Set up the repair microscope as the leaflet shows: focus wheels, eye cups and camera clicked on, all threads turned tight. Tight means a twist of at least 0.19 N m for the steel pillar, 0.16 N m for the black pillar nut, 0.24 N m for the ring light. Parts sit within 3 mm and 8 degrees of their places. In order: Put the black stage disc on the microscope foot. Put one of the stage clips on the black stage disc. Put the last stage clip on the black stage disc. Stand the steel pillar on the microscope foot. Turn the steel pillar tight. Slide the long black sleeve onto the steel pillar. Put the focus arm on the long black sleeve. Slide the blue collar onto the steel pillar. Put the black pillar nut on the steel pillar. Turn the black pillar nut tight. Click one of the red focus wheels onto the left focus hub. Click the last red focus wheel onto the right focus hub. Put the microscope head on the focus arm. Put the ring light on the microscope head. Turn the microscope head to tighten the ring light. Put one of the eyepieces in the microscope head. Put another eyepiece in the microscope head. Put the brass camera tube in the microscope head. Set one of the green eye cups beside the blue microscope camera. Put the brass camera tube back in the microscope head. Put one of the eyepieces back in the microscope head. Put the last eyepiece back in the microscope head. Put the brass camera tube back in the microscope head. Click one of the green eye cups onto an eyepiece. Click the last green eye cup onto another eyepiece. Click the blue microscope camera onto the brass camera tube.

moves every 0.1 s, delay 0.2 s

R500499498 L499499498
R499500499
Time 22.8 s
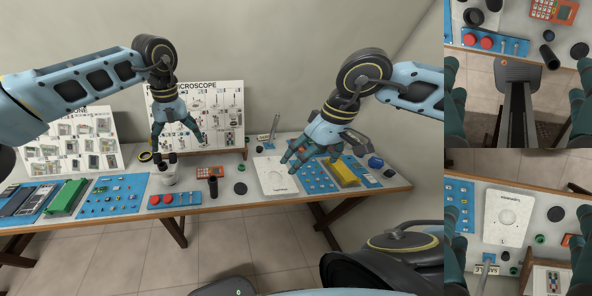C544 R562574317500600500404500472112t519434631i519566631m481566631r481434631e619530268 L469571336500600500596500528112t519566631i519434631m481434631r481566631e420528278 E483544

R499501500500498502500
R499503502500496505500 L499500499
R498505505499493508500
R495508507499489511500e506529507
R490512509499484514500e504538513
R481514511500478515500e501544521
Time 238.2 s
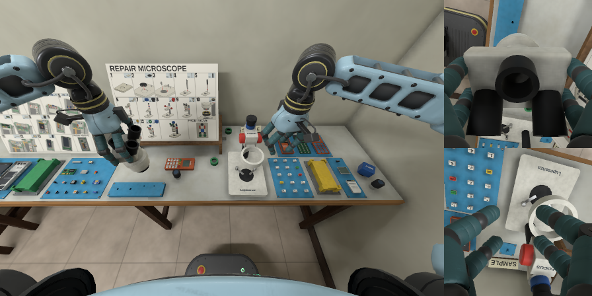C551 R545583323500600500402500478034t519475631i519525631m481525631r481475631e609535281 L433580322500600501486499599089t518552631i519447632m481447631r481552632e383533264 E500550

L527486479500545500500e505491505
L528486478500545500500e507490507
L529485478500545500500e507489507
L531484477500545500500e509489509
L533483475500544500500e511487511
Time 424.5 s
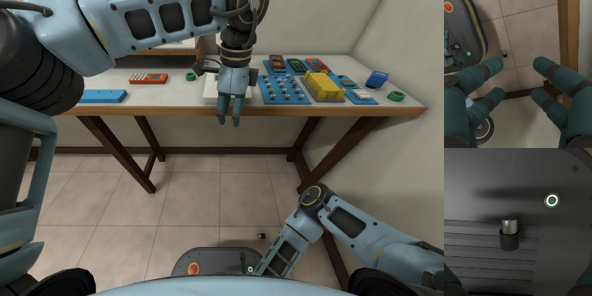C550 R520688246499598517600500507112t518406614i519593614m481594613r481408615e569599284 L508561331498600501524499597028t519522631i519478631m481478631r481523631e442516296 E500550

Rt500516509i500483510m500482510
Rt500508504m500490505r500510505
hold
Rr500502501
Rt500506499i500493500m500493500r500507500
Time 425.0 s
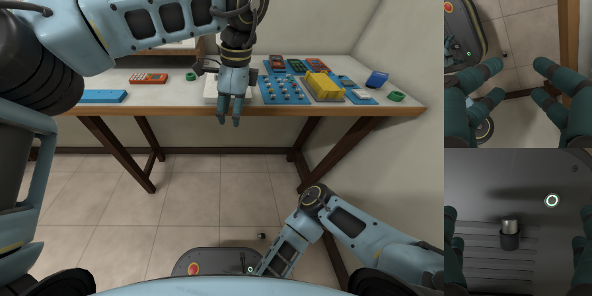C550 R520688246499598517600500506112t518433631i519568630m481568630r481432630e569599284 L508561331498600501524499597028t519522631i519478631m481478631r481523631e442516296 E500550

R500501500t500512500i500487500m500488500r500512500
R499502500t500511500m500488500r500512500
R498502501t500511500i500489500m500489500r500511500
R497502501t500511500i500489500m500489500r500511500
R496503501t500511500i500489500m500489500r500511500
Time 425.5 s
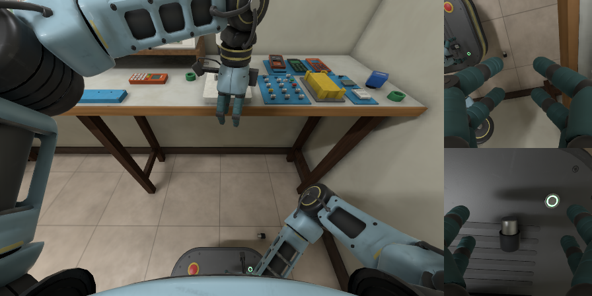C550 R520688247499598517600500506093t518446632i519555631m481555631r481445631e569599283 L508561331498600501524499597028t519522631i519478631m481478631r481523631e442516296 E500550

R496504501t500511500i500489500m500489500r500511500
R496505501500501501500t500511500i500489500m500489500r500511500
R496505501t500511500i500489500m500489500r500511500
R497504501t500512500i500489500m500489500r500512500
R497504501t500505500i500489500m500489500r500511500
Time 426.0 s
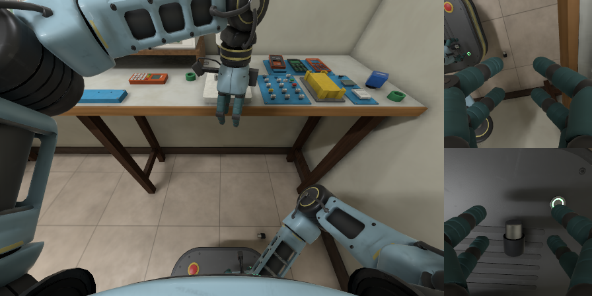C550 R518690247499598517600500506060t518463632i519539632m481539631r481461631e568599283 L508561331498600501524499597028t519522631i519478631m481478631r481523631e442516296 E500550

R498504501t500506500i500494500m500495500r500505500
R499504501t500501499i500498499
R500504500t500507498i500493498m500493498r500507498
R500504500t500501499i500498499m500498499r500501499
R500504500t500506499i500491498m500491498r500509498
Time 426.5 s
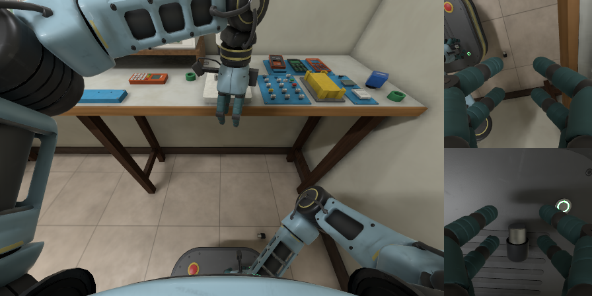C550 R517692248499598517600500506040t518473631i519528631m481529631r481471631e568600282 L508561331498600501524499597028t519522631i519478631m481478631r481523631e442516296 E500550

R500504500t500499501i500501501m500500501r500500501
R500504499t500498501m500501501r500499501
R500505499i500503501
R500505499
R500504500
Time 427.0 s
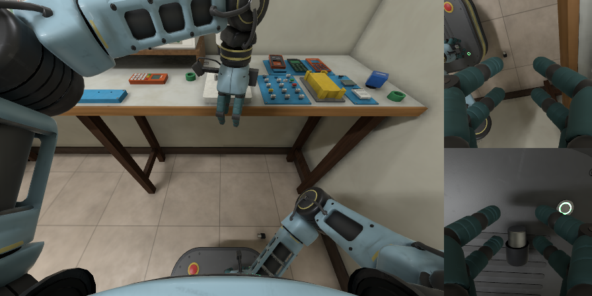C550 R517694248499598517600500506034t518475631i519525631m481525631r481475631e567601282 L508561331498600501524499597028t519522631i519478631m481478631r481523631e442516296 E500550

R499504500
R499504500
R500504500
R500503500
R500502500
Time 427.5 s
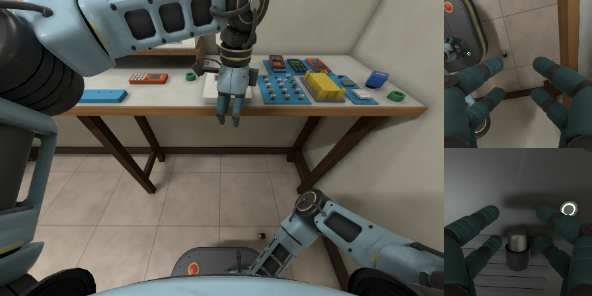C550 R517696248499598517600500506036t518474631i519526631m481525631r481474631e567602281 L508561331498600501524499597028t519522631i519478631m481478631r481523631e442516296 E500550

R500501499
R500501499
hold
hold
hold
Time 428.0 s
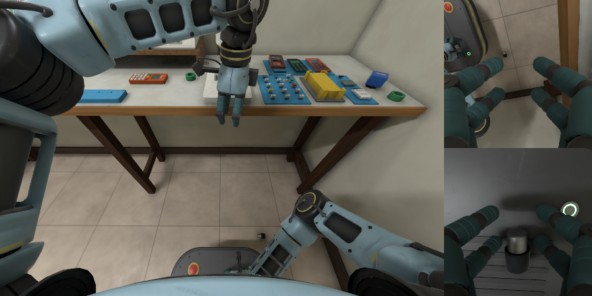C550 R517697248499598517600500506036t518474631i519526631m481525631r481474631e567602280 L508561331498600501524499597028t519522631i519478631m481478631r481523631e442516296 E500550

R500500500
hold
R500501500
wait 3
Rt500506500i500494500m500494500r500506500
Rt500512500i500488500m500488500r500512500
Rt500512500i500488500m500488500r500512500
Rt500503499i500496499m500495499r500505499
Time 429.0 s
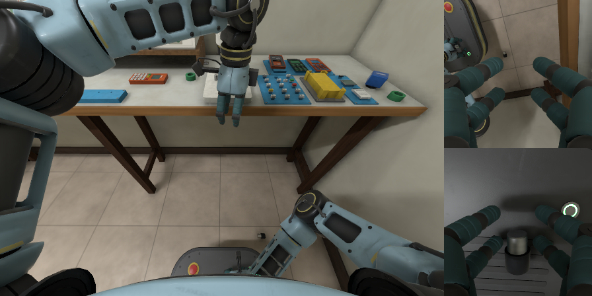C550 R517697248499598517600500506030t518477631i519523631m481523631r481477631e567602280 L508561331498600501524499597028t519522631i519478631m481478631r481523631e442516296 E500550

Rt500503498i500492497m500490496r500510496
Rt500508496i500486493m500483492r500518492
Rt500511495i500482492m500478490r500522490
Ri500488493m500479490
Rt500504498i500494496
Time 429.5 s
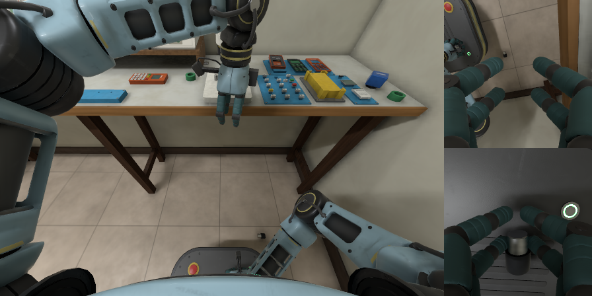C550 R517697248499598517600500506001t518490628i519507627m481516631r481483631e567602280 L508561331498600501524499597028t519522631i519478631m481478631r481523631e442516296 E500550

Rt500498501i500503501m500488495r500512495
Rt500492503i500511505m500498499r500503499
hold
Rt500499500i500501500m500489496r500511496
Rt500508496i500488494m500480491r500520491
Rt500510495i500485492m500478490r500522490
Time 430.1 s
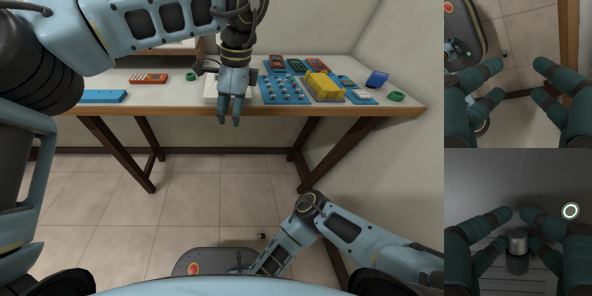C550 R517697248499598517600500506010t518486630i519511629m481518631r481482631e567602280 L508561331498600501524499597028t519522631i519478631m481478631r481523631e442516296 E500550

Rt500507497i500489495
Rt500501500i500498499m500483493r500517493
Rt500495503i500507504m500493498r500507498
Rt500492503i500512504m500497499r500503499
Rt500496502i500507503m500494498r500506498
Rt500504498i500495497m500485494r500515494
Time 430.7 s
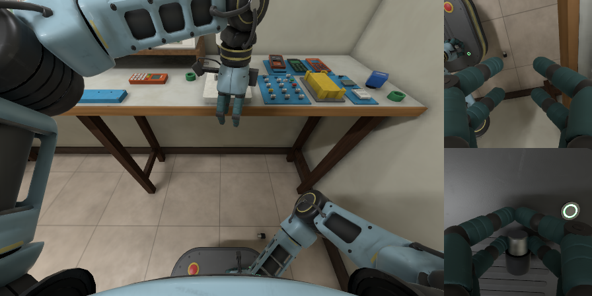C550 R517697248499598517600500506000t518490628i519505626m481517630r481483631e567602280 L508561331498600501524499597028t519522631i519478631m481478631r481523631e442516296 E500550

Rt500510495i500485493m500478490r500522490
Rt500509497
Rt500504499i500492497m500479491r500521491
Rt500498502i500502502m500488496r500512496
Rt500492503i500511504m500498499r500503499
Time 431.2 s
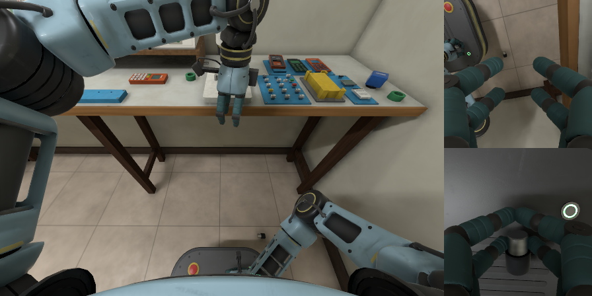C550 R517697248499598517600500506000t518492627i519504625m481516630r481483630e567602280 L508561331498600501524499597028t519522631i519478631m481478631r481523631e442516296 E500550

hold
Rt500497501i500505502m500493498r500507498
Rt500506497i500492496m500484494r500516494
Rt500511495i500484493m500478491r500522491
Ri500487494
hold
